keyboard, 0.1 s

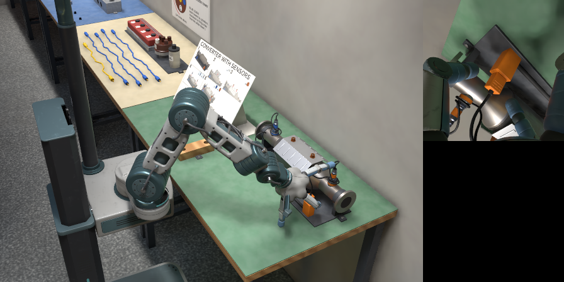R 311 1031 1175, 59 72 36, -50 -2 87, 62, tips 0 -41 158, 124 0 138, 0 40 158, -123 0 138. Base. Camera 1118, 0 57 82, 100 0 0

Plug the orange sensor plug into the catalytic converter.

> a7 r3 s4 z8 index -1 0 2
